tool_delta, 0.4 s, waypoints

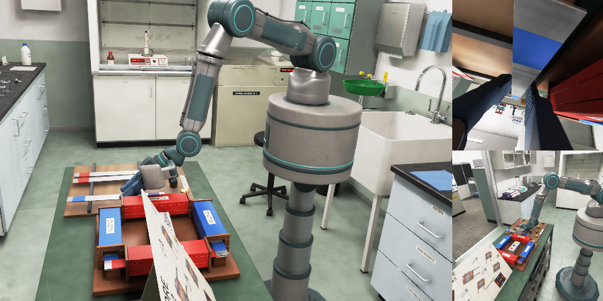R -263 559 1059, -72 67 -18, 23 0 -97, 29. Base. Camera 1492, 2 35 94, 100 -6 0

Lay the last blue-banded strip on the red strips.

R491500491500500500471
